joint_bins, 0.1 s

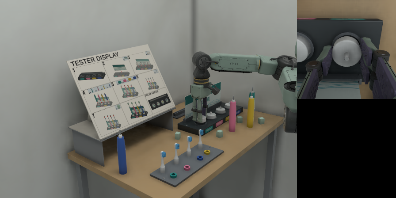R joints 66 101 -77 113 -74 97 -131, 660 -56 918, 0 0 -100, -1 100 0, 41. Torso joints 613. Base. Camera -83 1053 1442, 66 -69 -31, -73 -68 -4

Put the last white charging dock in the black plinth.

128 128 127 128 127 128 128 68 128 128 128 128
